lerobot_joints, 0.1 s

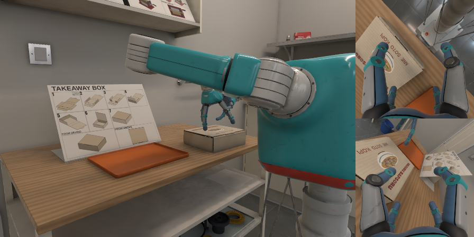R joints 59 49 -39 87 125 -59 28, 532 -100 146, 2 93 -36, 100 1 6, 99, tips 0 -56 123, 57 0 123, 0 56 123, -57 0 123. L joints 100 56 -76 119 -70 70 -95, 366 81 127, -7 -28 -96, -100 -3 8, 126, tips 0 72 123, 72 0 123, 0 -72 123, -72 0 123. Torso joints 332. Base. Camera -219 758 275, 76 -63 -16, -64 -77 0
{"right_j1.pos": 58.6, "right_j2.pos": 49.3, "right_j3.pos": -39.1, "right_j4.pos": 87.3, "right_j5.pos": 125.1, "right_j6.pos": -59.3, "right_j7.pos": 27.6, "right_grip.pos": 79, "right_thumb_x.pos": 0.0, "right_thumb_y.pos": -56.3, "right_thumb_z.pos": 123.3, "right_index_x.pos": 57.0, "right_index_y.pos": 0.0, "right_index_z.pos": 123.2, "right_middle_x.pos": 0.0, "right_middle_y.pos": 56.2, "right_middle_z.pos": 122.8, "right_ring_x.pos": -57.0, "right_ring_y.pos": 0.0, "right_ring_z.pos": 122.7, "left_j1.pos": 99.5, "left_j2.pos": 55.5, "left_j3.pos": -76.4, "left_j4.pos": 119.1, "left_j5.pos": -70.0, "left_j6.pos": 69.7, "left_j7.pos": -94.9, "left_grip.pos": 100, "left_thumb_x.pos": 0.0, "left_thumb_y.pos": 71.6, "left_thumb_z.pos": 123.4, "left_index_x.pos": 72.2, "left_index_y.pos": 0.0, "left_index_z.pos": 123.0, "left_middle_x.pos": 0.0, "left_middle_y.pos": -71.5, "left_middle_z.pos": 123.0, "left_ring_x.pos": -71.6, "left_ring_y.pos": 0.0, "left_ring_z.pos": 122.8, "t1.pos": 331.7, "forward.pos": 0.0, "left.pos": 0.0, "turn_left.pos": 0.0}

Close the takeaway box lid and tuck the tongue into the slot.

{"right_j1.pos": 60.9, "right_j2.pos": 52.0, "right_j3.pos": -38.3, "right_j4.pos": 84.5, "right_j5.pos": 130.6, "right_j6.pos": -65.8, "right_j7.pos": 34.3, "right_grip.pos": 79, "right_thumb_x.pos": 0.0, "right_thumb_y.pos": -56.5, "right_thumb_z.pos": 123.3, "right_index_x.pos": 56.9, "right_index_y.pos": 0.0, "right_index_z.pos": 123.3, "right_middle_x.pos": 0.0, "right_middle_y.pos": 56.1, "right_middle_z.pos": 122.7, "right_ring_x.pos": -56.2, "right_ring_y.pos": 0.0, "right_ring_z.pos": 122.9, "left_j1.pos": 99.2, "left_j2.pos": 61.2, "left_j3.pos": -76.2, "left_j4.pos": 116.5, "left_j5.pos": -66.4, "left_j6.pos": 72.5, "left_j7.pos": -103.1, "left_grip.pos": 100, "left_thumb_x.pos": 0.0, "left_thumb_y.pos": 72.3, "left_thumb_z.pos": 122.6, "left_index_x.pos": 72.1, "left_index_y.pos": 0.0, "left_index_z.pos": 123.1, "left_middle_x.pos": 0.0, "left_middle_y.pos": -71.7, "left_middle_z.pos": 122.9, "left_ring_x.pos": -71.5, "left_ring_y.pos": 0.0, "left_ring_z.pos": 122.7, "t1.pos": 331.2, "forward.pos": 0.0, "left.pos": 0.0, "turn_left.pos": 0.0}
